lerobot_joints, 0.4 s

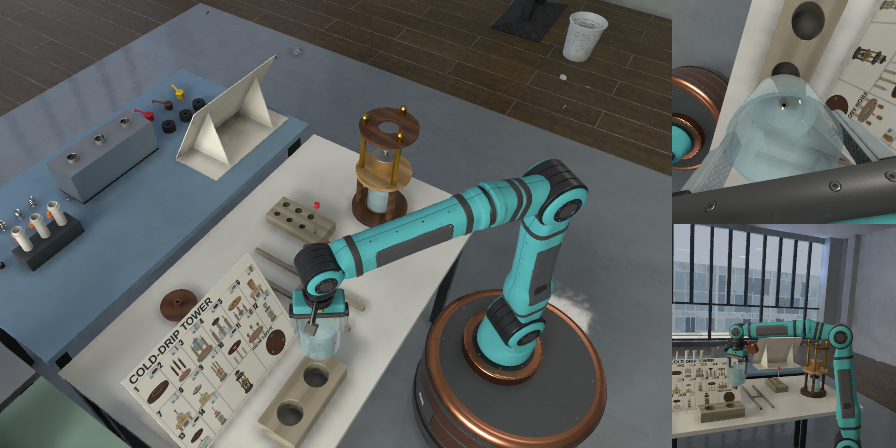R joints -56 5 93 0 82 108, 419 536 257, 0 0 -100, 78 63 0, 100. Base. Camera 39 1045 1340, 37 -55 -75, -82 -58 2
{"j1.pos": -56.4, "j2.pos": 4.5, "j3.pos": 92.9, "j4.pos": -0.3, "j5.pos": 82.5, "j6.pos": 107.7, "grip.pos": 91, "forward.pos": 0.0, "left.pos": 0.0, "turn_left.pos": 0.0}

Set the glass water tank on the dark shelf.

{"j1.pos": -50.2, "j2.pos": 0.0, "j3.pos": 90.1, "j4.pos": -0.3, "j5.pos": 89.7, "j6.pos": 101.5, "grip.pos": 79, "forward.pos": 0.0, "left.pos": 0.0, "turn_left.pos": 0.0}
